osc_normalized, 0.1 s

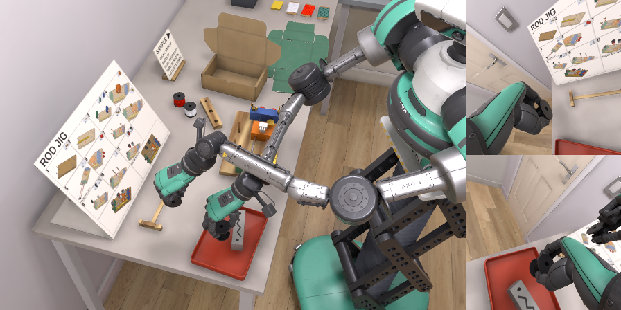R 541 57 107, 2 -1 -100, 98 19 2, 15, tips 14 30 124, 24 61 125, 6 59 125, -10 43 56, -22 42 51. L 658 1 203, 0 0 -100, -100 1 0, 0, tips 13 -35 123, 17 -55 124, 7 -45 63, -10 -43 56, -22 -41 51. Base. Camera 624 721 1157, -11 -66 -75, -99 15 1

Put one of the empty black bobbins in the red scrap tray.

[-0.018, 0.046, -0.064, -0.004, -0.005, -0.099, 0.99, 0.000, 0.000, 0.000, 0.000, 0.000, 0.000, 0.000, 0.000, 0.000, 0.000, 0.000, 0.000, 0.000, 0.000, 0.000, 0.000, 0.000, 0.000, 0.000, 0.000, 0.000, 1.00, 0.000, 0.000, 0.000, 0.000, 0.000, 0.000, 0.000, 0.000, 0.000, 0.000, 0.000, 0.000, 0.000, 0.000, 0.000, 0.000, 0.000, 0.000]
